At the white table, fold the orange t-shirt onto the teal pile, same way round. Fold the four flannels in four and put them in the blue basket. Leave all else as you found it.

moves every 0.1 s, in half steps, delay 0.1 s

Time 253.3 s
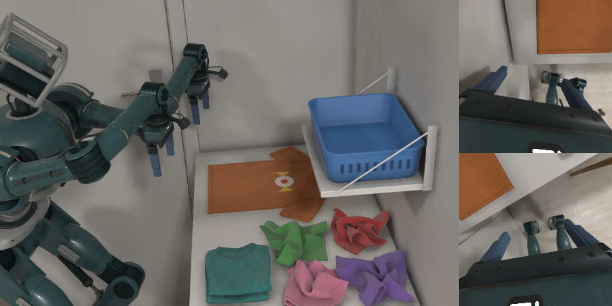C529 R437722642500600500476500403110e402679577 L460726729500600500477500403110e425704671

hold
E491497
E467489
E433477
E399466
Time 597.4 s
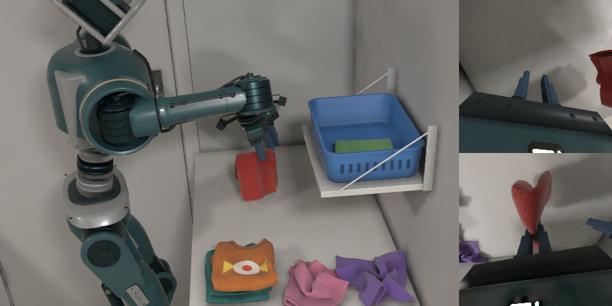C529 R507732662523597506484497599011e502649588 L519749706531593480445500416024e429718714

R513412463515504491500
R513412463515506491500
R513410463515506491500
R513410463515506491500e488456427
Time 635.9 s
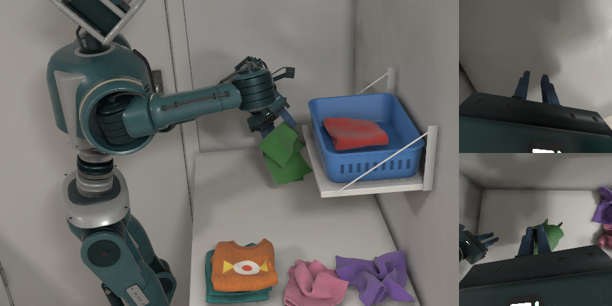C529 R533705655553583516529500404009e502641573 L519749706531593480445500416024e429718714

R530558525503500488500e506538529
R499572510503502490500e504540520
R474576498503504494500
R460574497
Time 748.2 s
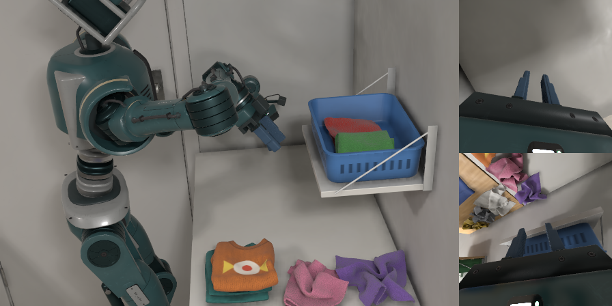C529 R516690590564574478533500595040e485632530 L519749706531593479445500417024e430719710

R506602501499510494500e544538548
R514602497500512498500e537546537
R527600494502512500500e528552527
R535598493502512502500
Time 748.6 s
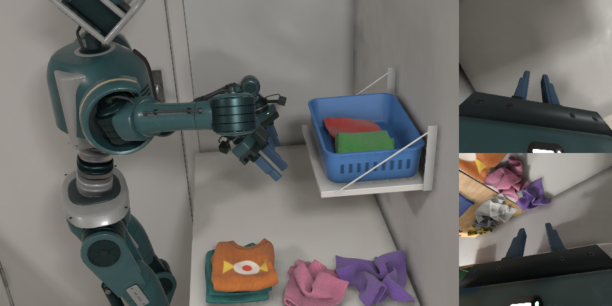C529 R518711590565571472541500591040e493641539 L519749706531593479445500417024e430719710

R543594492502512502500e515566511
R547590492502512502500
R551590490502510502500
R555588491502510502500e505562512
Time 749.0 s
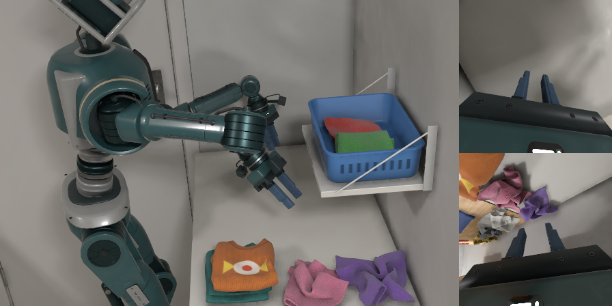C529 R528733588561572466549499587040e496653543 L519749706531593479445500417024e430719710

R557586489502508502500e503562514
R559584487502506502500
R563578487
R565572486
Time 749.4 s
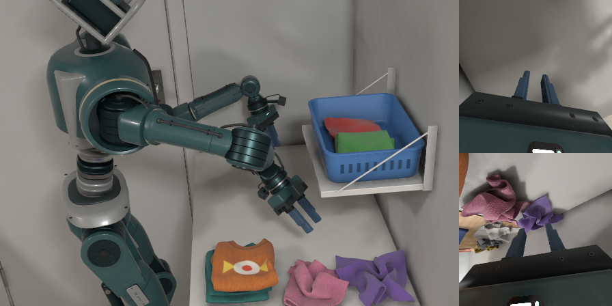C529 R540751585558573463553500585040e497665547 L519749706531593479445500417024e430719710

R559556487
R545540490
R524518496
hold
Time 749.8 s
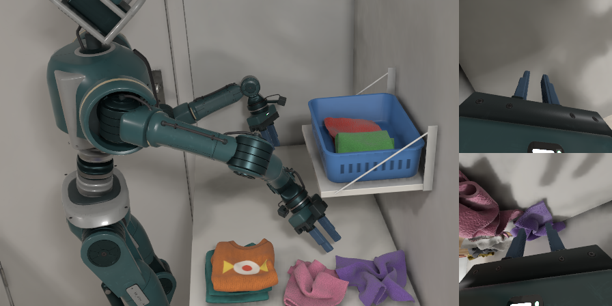C529 R550760583558573464553500585040e497670551 L519749706531593479445500417024e430719710

hold
hold
R512518495500504500497
R523538492500506500500
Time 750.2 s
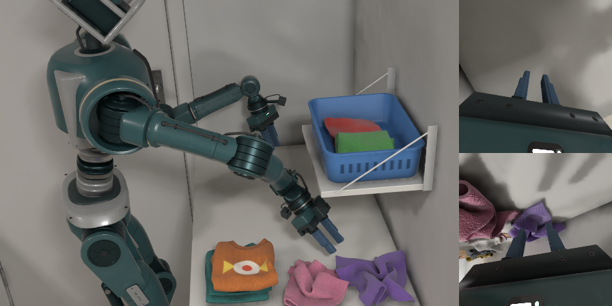C529 R551762582557573463555500584037e497671551 L519749706531593479445500417024e430719710

R527548488500506500500
R525544490500504500500
R517528493
hold
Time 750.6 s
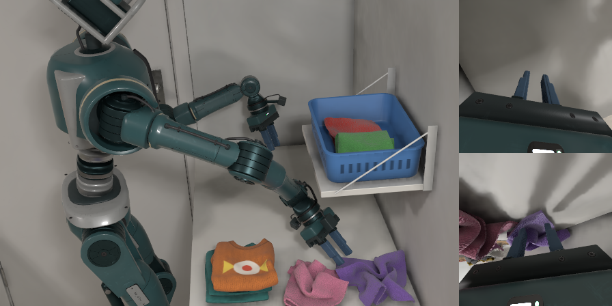C529 R556770581556573461557500582037e497677556 L519749706531593479445500417024e430719710

hold
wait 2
R500502500
R500506500
R500508500
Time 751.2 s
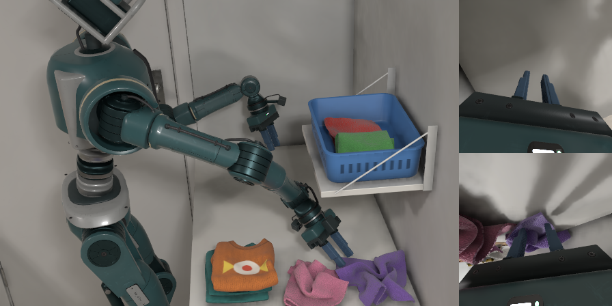C529 R556770581556573462557500582037e497677556 L519749706531593479445500417024e430719710

R500506500
R500506500
R500506500
R500508502
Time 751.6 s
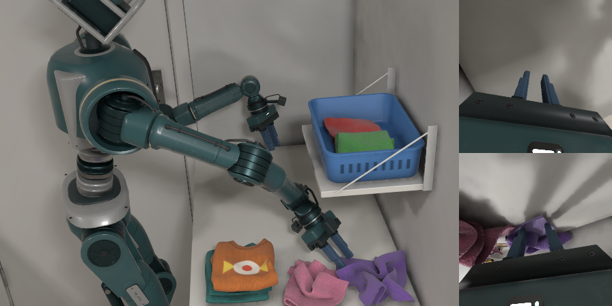C529 R556771581557573461557500582037e497678557 L519749706531593479445500417024e430719710

R500508500
hold
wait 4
R498508500500500500497
hold
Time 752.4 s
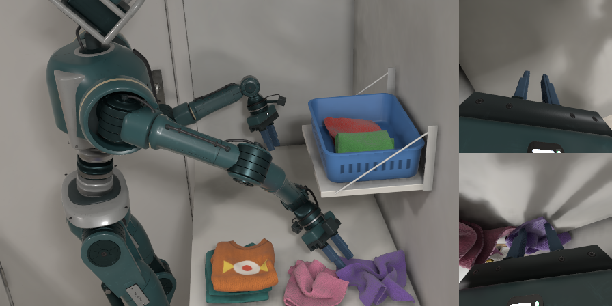C529 R556771581557572461557500582035e497678557 L519749706531593479445500417024e430719710

hold
R498506500502500502497
hold
R498508500502500502497
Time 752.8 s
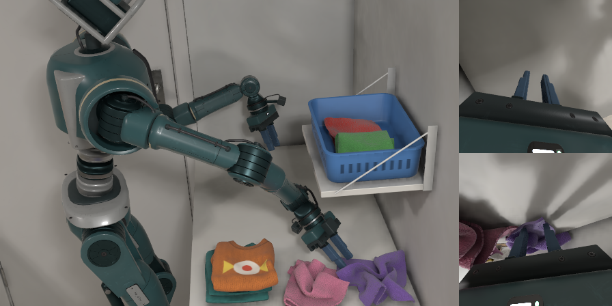C529 R556771581557572461557500582032e497678557 L519749706531593479445500417024e430719710

hold
R498508500502500502497
hold
R498508500502500500497
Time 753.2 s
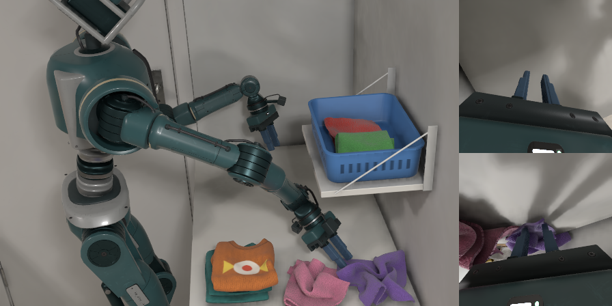C529 R556771581557573461557500582024e497678557 L519749706531593479445500417024e430719710

hold
R498508500500500502497
hold
R498506500502500502497
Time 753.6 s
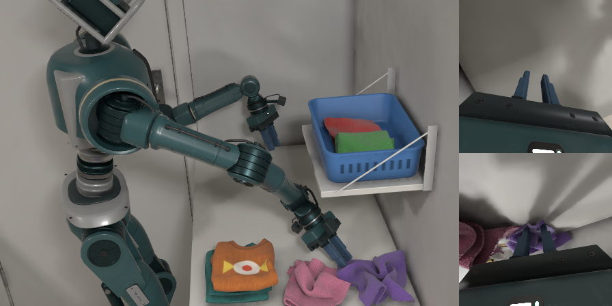C529 R556772581557572461557500582021e497678558 L519749706531593479445500417024e430719710

hold
R498508498502500500497
hold
R498508500500500502497
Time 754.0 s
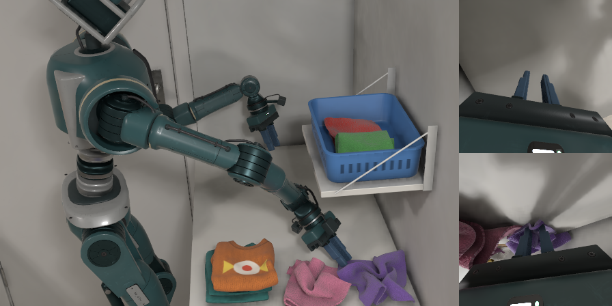C529 R556771581557572461557499582016e497678557 L519749706531593479445500417024e430719710

hold
R498508500502500502497
hold
R498506500502500500497
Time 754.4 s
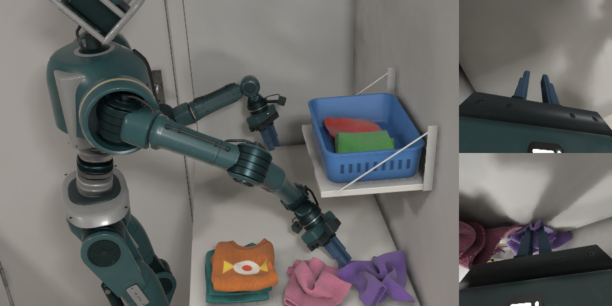C529 R556772581557573461557500582011e497678557 L519749706531593479445500417024e430719710

hold
R498508498500500502497
hold
hold
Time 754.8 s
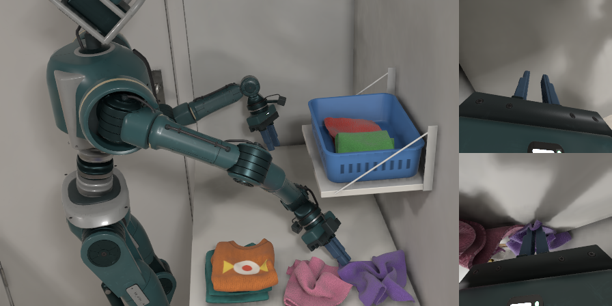C529 R556771581557573461557500582006e497678557 L519749706531593479445500417024e430719710

hold
hold
R498508500502500502507
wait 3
R498508498500500500500
hold
hold
R497494510500500502490
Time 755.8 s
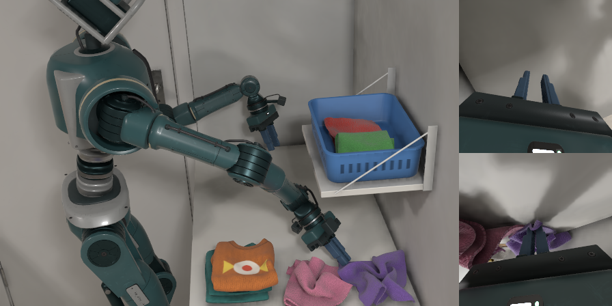C529 R556771581557572461557500582006e497678557 L519749706531593479445500417024e430719710

R496482522
R498470546500498500500
R496466566498496498500
R495474580498496498500
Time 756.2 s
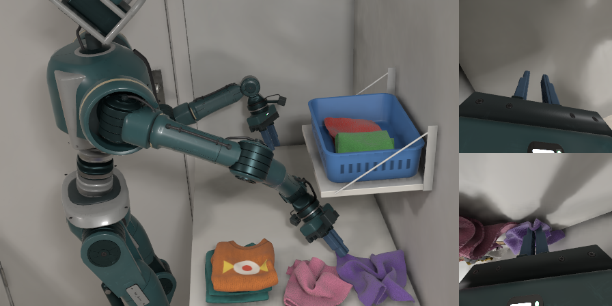C529 R555766590558572462555500583005e498677561 L519749706531593479445500417024e430719710

R493482582498496498500
R493484584498496498500
R493484580498496498500
R491478582500494498500e505494553
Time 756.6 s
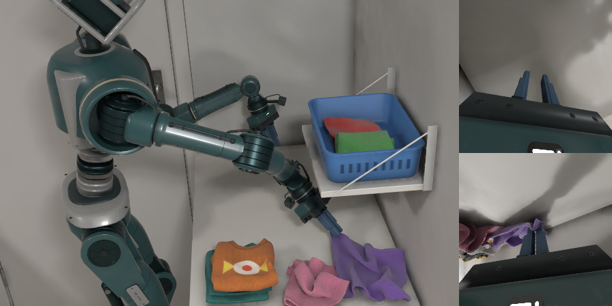C529 R554763607560571462553500585005e499678572 L519749706531593479445500417024e430719710

R487472577502490498500e506486543
R483464575504490500500
R479460575504490500500
R478456570504490500500
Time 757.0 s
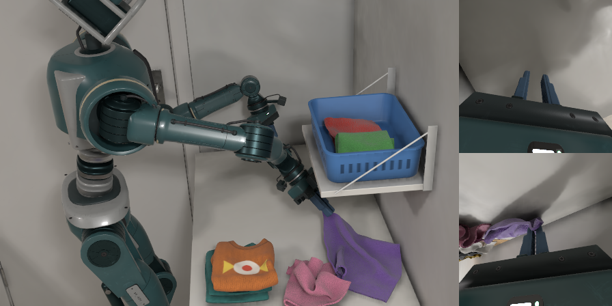C529 R549755624563571469546498589005e500675580 L519749706531593479445500417024e430719710

R474454568504490502500
R470452564504490502500
R469454562506490501500
R463454561514494503500
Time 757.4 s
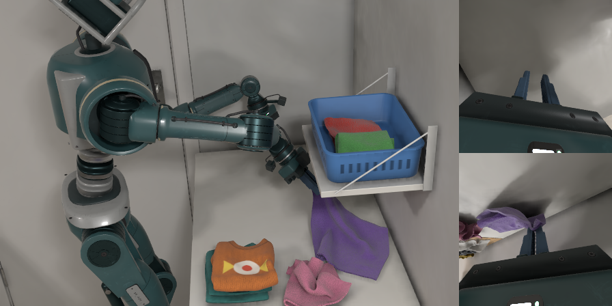C529 R544746636564573475541496591004e501670584 L519749706531593479445500417024e430719710

R461454561522496506500e505472506
R455454556526498506500e504478496
R449456554528498506500e503484490
R446456549528500506500e503486492
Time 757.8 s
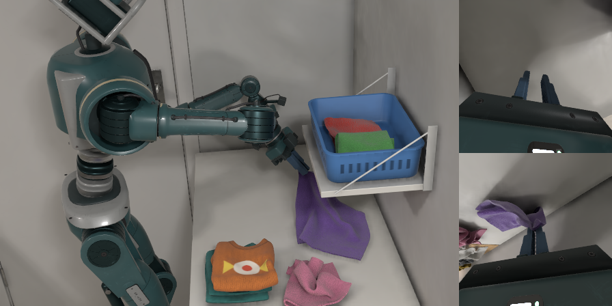C529 R534736648561579489540482590004e502666584 L519749706531593479445500417024e430719710

R446458545526498506500
R455466534520498506500
R466474523516500505500
R481486512
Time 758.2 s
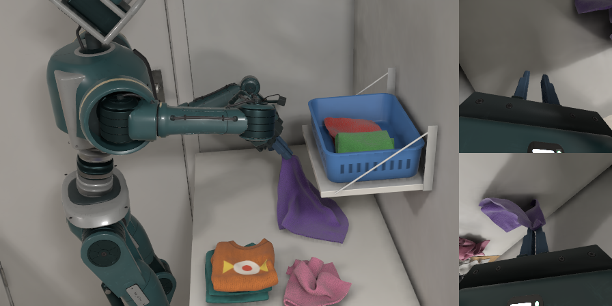C529 R525729655558582502540470587004e502664583 L519749706531593479445500417024e430719710

hold
hold
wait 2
R498502500
R490510505504500502500
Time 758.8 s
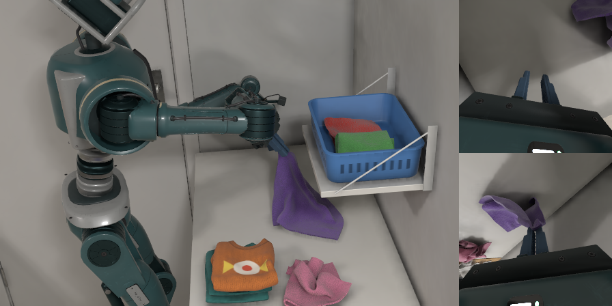C529 R524728656557582502540470586004e502664583 L519749706531593479445500417024e430719710

R479522514507500507500
R468536523513500513500
R457546528515498517500
R451552530516498519500
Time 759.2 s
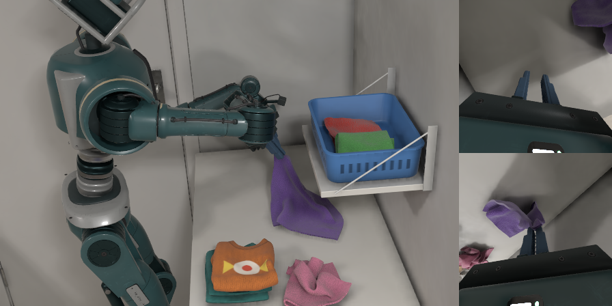C529 R518735660550586509543467584004e501669584 L519749706531593479445500417024e430719710

R451550530516500519500
R451550530516500519500
R451550530518500520500
R453552530518498520500
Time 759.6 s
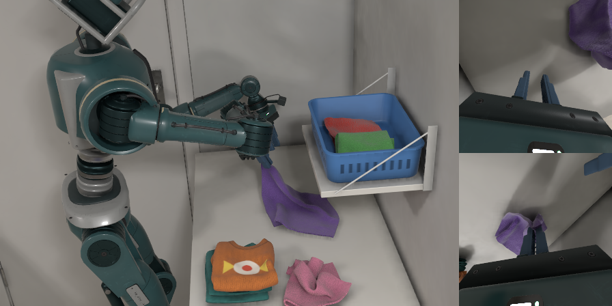C529 R507746666538591519547463580004e499678584 L519749706531593479445500417024e430719710

R453552530518498520500
R453552530519498518500
R453552530519498518500
R453552528516498519500
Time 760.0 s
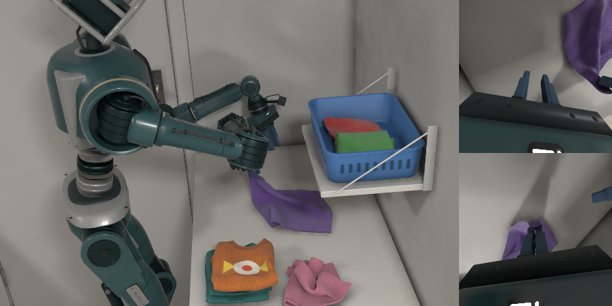C529 R499755672527592530551460576004e495687584 L519749706531593479445500417024e430719710

R455550528516498519500
R464542523515498515500e486528503
R472530518511500511500
R485514509506500505500
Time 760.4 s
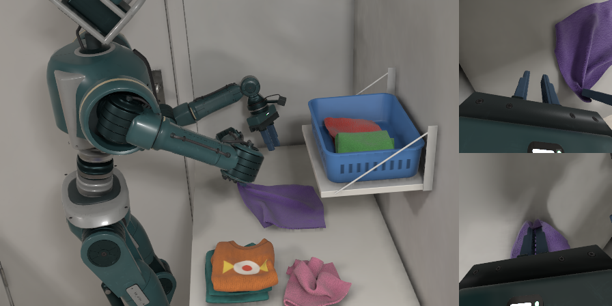C529 R490765677515591540555459573004e492693585 L519749706531593479445500417024e430719710

hold
hold
hold
R502506500500500500522
R502512500
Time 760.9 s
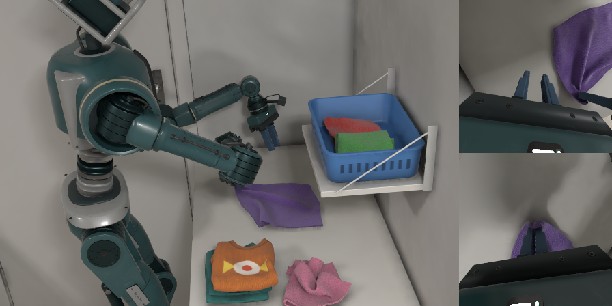C529 R489766678514590541555459572006e492694585 L519749706531593479445500417024e430719710

hold
hold
R500500500
hold
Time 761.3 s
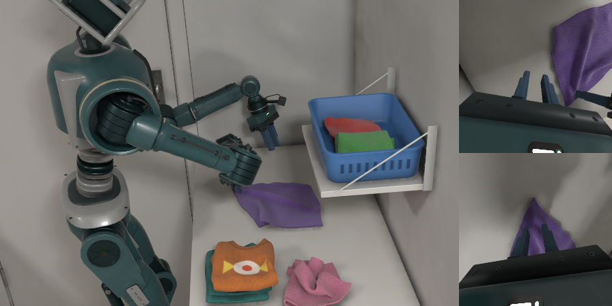C529 R489768678514590541555459572026e491694585 L519749706531593479445500417024e430719710

hold
R500484498 L502500500
R498468496 L504500498500502500500
R499450492500502502500 L506498495500508500500
R499446484498506504500 L511500491500512500500
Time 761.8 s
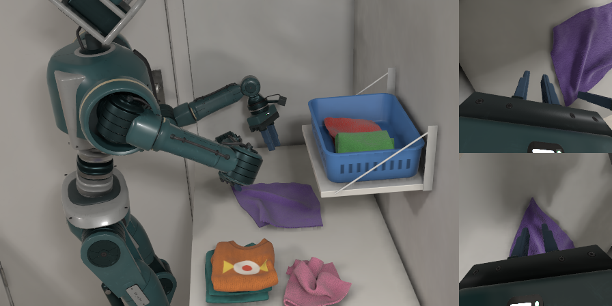C529 R489763677514590541555459572026e493692583 L520749706531593479444500417024e431719710

R504458474493514507500 L515502487502516502500
R507478462489522511500 L519504484504518502500
R512490451487526515500 L522506480504520504500
R515492443487528515500 L524508476504522504500
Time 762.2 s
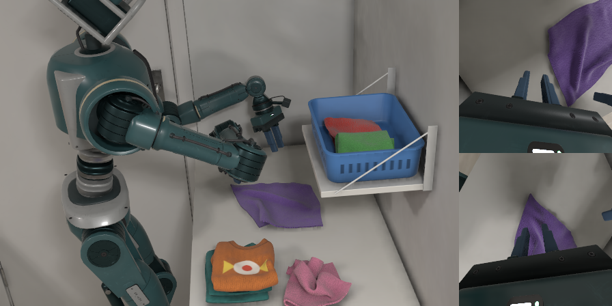C529 R491756670512594533568468566026e495689579 L523750702526594476433500426024e436715710

R516494437487528515500 L527510472504522502500
R516498437487528515500 L525510470504522502500
R513500441489528513500 L523512472504522502500
R513500447489526511500 L518512473506522501500
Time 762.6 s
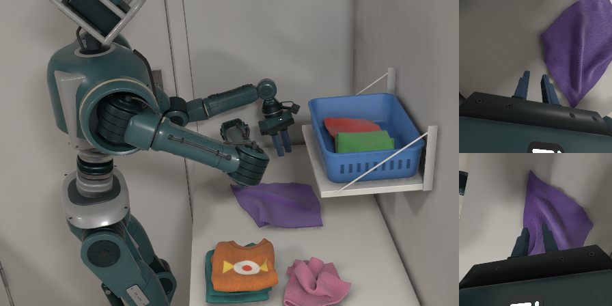C529 R493755658509597524581480555026e496687571 L528751697521595476423500436024e443711708

R510502453494526505500 L517514471508526495500
R510504459498524502500e499494468 L516512473511528489500
R509508461500524500500 L515514471513528489500
R511508461500524498500 L515514469513528489500
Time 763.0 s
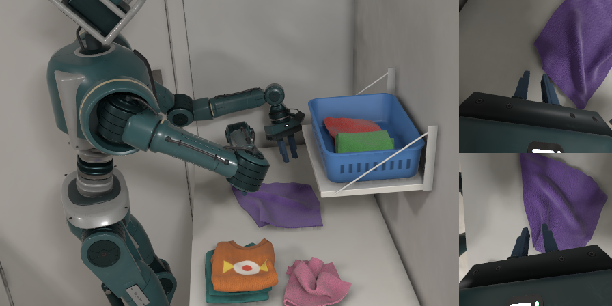C529 R496755649509598519590484540026e495687564 L532754692520595478413507452024e446710705

R509512463498524498500 L513516467513528489500
R507512464498524498500 L513518469513530487500
R507514466500524500500 L511518467513530487500
R507516468500524500500 L509518465511528489500
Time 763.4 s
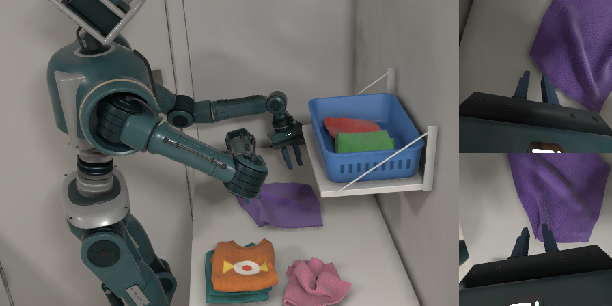C529 R498758640513598516596483521026e493688558 L535758684525596484405520475024e446710703

R506516476500518498500 L507516470509522491500
R504514482500514498500 L504512480509516493500
L501506490504508496500
hold
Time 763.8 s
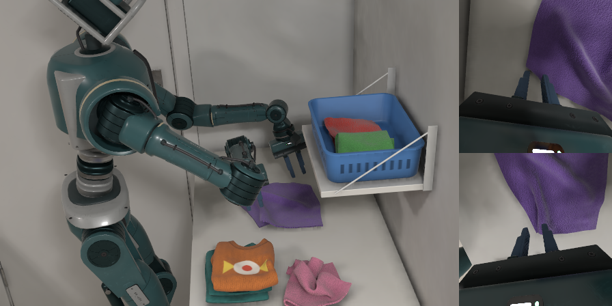C529 R498761636516598515598482511026e491690555 L536760679527595486404526488024e446710701

R500500500
hold
R500500500498500502474 L498500500500500500524
R500500502498500504500 L488500501502504504500
R499500506499498506500 L474502504501506510500
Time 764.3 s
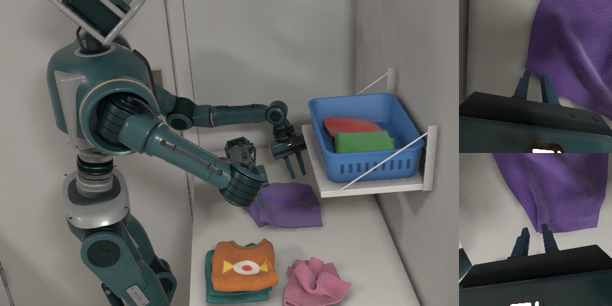C529 R498761636515598514598483511018e492689556 L535761679527595486404526488028e446710701

R497506508499496510500 L455504506503510516500
R497510510497494514500 L441506507504512522500
R499514512496494518500 L437510507504516526500
R499518512498494518500 L439516505504516528500
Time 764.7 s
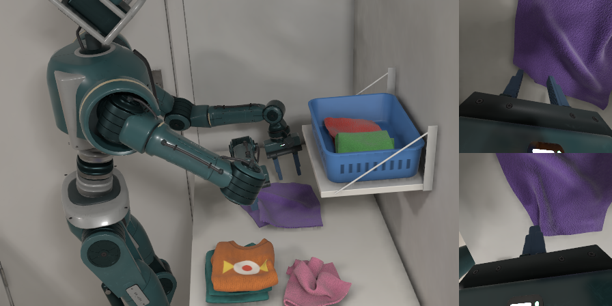C529 R498763638505599512599493515000e492690559 L524762680511598486401511498048e444712703

R499528508499496514500 L449526504502512522500
R501536506499498508500 L458532500503508514500
R501536506 L470534501
R502530502 L482528500
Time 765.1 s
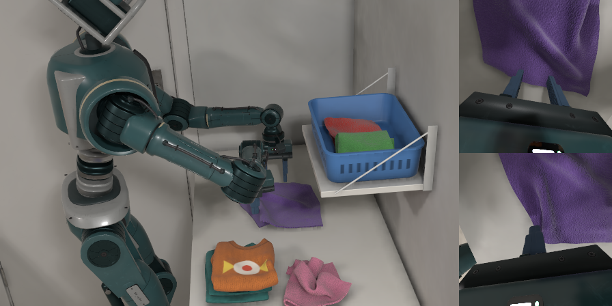C529 R498768640498599512599500517000e492692562 L515767681499599488400500505048e442713704

R500516500500500500500 L492516499
hold
L502500500
hold
hold
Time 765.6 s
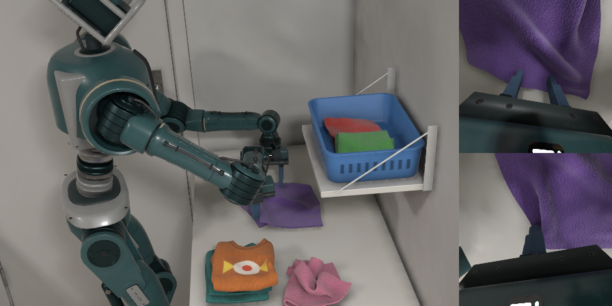C529 R498771640498599512599500517000e491693563 L514770681499599488400500505048e441714704

R502502500 L500502500
hold
R500504502 L500504500
R498504500 L500504500
R498506500 L500506500
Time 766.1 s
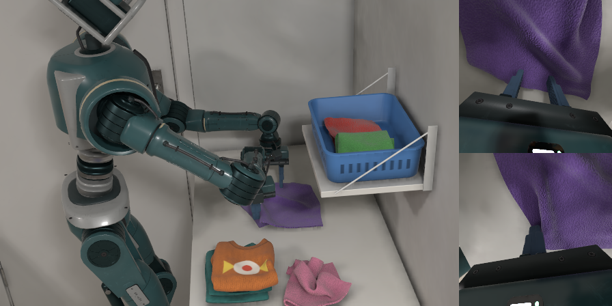C529 R498772640498599512599500517000e491694563 L514771681499599488400500504048e441714704

R500504500
R500504500 L500504500
R500504500 L500504500
R500504500 L500506500
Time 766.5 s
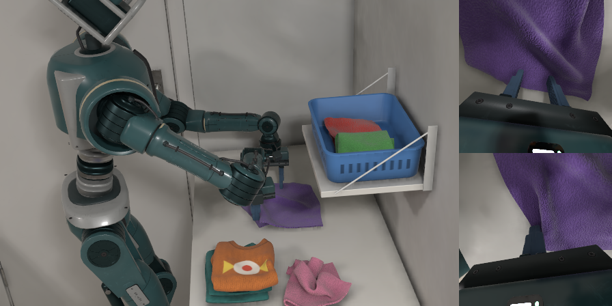C529 R498772640498599512599500517000e491694563 L514772681499599488400500504048e441714704

R500504500 L500506500
hold
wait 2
R496502500
R490504497500502500500
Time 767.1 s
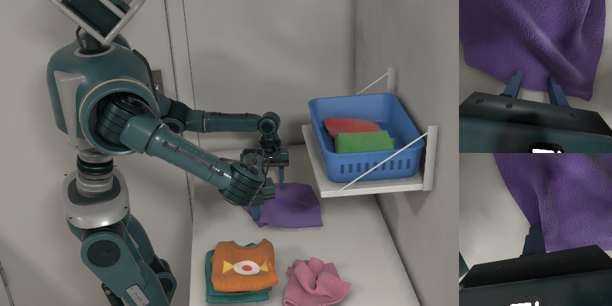C529 R498773640498599512599500517000e491694563 L514772681500599488400500505048e441714704

R480504496500504500500
R470502493500508500500
R464504493500508500500 L498502500
R460504493500508502500
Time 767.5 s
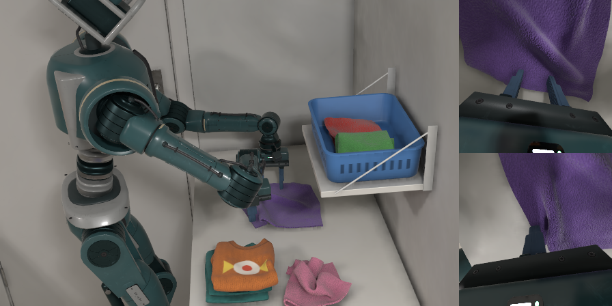C529 R493773639499599512599500512000e489695561 L514772681500599488400500505048e441714704

R461504491500508502500 L500504500
R463504491500508500500
R463504491500508500500
R462504493498508502500
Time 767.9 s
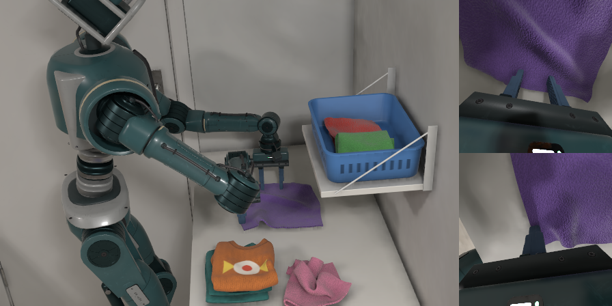C529 R486773638500599512600500508000e488697559 L514772681500599488400500505048e441714704

R464504493498508502500
R472504494
R482504494500504500500
hold
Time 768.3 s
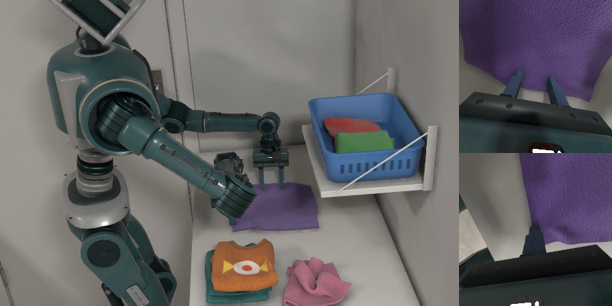C529 R480773636500599512600500503000e486699558 L514772681500599488400500505048e441714704

hold
hold
R502490498500500500540
R506478497500500500540
